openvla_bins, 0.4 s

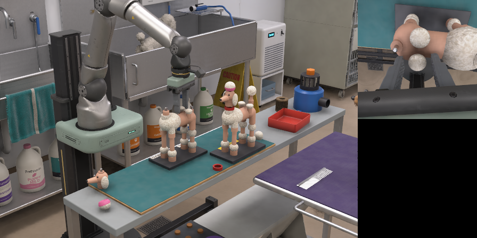R 9 -43 1918, 1 93 37, -56 31 -76, 41. Base. Camera 867, -1 -93 -37

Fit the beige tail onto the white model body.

138 101 127 128 129 128 94 128 128 128
